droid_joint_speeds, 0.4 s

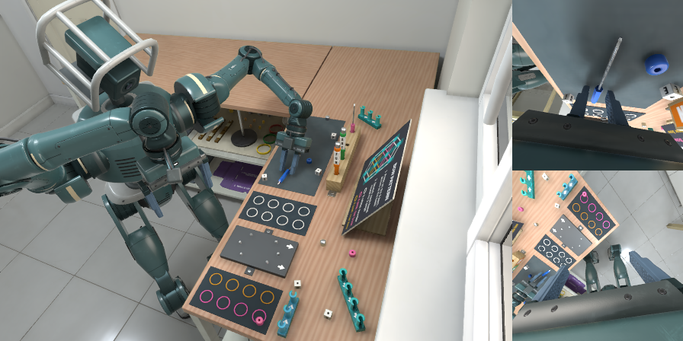R joints 133 13 -101 79 -49 98 -115, 416 -17 1100, 0 0 -100, 0 -100 0, 110. L joints 96 122 -114 125 110 -64 106, 239 383 780, 21 -52 -83, 93 36 1, 30. Torso joints 273. Base. Camera 955 -133 1638, -63 35 -69, 59 80 -13

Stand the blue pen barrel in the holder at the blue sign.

[0.00, 0.00, 0.00, 0.00, 0.00, 0.00, 0.00, 0.00, 0.00, 0.00, -0.01, 0.00, 0.00, 0.00, -0.01, 1.00, 0.000, 0.000, 0.000, 0.000]
